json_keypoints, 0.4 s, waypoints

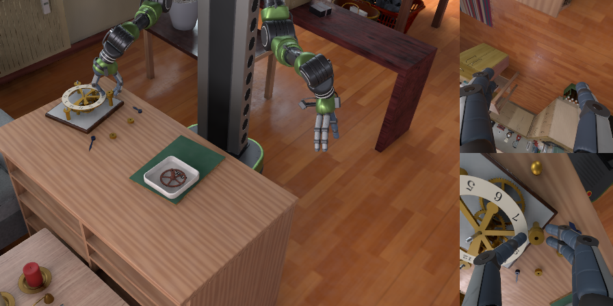R 481 -203 885, -2 1 -100, -66 75 2, 30, tips 0 -24 145, 12 23 146, -12 23 146. L 531 685 1057, 33 34 -88, -94 6 -33, 126, tips 0 75 145, 12 -74 147, -12 -74 147. Base. Camera 1761 930 2073, -67 -32 -67, -46 89 4
{"right": {"points": [483.1, -204.2, 1005.0, 497.5, -222.2, 884.6, 464.3, -184.7, 885.5], "thumb": [0.0, -24.3, 145.0], "index": [11.5, 22.8, 146.4], "middle": [-11.5, 22.9, 146.5]}, "left": {"points": [491.1, 644.1, 1162.2, 462.4, 689.9, 1032.5, 599.8, 680.7, 1081.2], "thumb": [0.0, 75.2, 145.4], "index": [11.5, -74.1, 146.5], "middle": [-11.5, -74.1, 146.5]}, "base": [0.0, 0.0, 0.000]}

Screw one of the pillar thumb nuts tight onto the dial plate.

{"right": {"points": [483.2, -202.5, 1004.8, 501.9, -205.1, 884.8, 464.3, -200.0, 884.8], "thumb": [0.0, -17.5, 145.0], "index": [11.5, 15.9, 146.4], "middle": [-11.5, 15.6, 146.6]}, "left": {"points": [491.4, 644.3, 1162.3, 462.7, 689.9, 1032.5, 600.2, 680.8, 1081.2]}, "base": [0.1, -0.1, 0.000]}
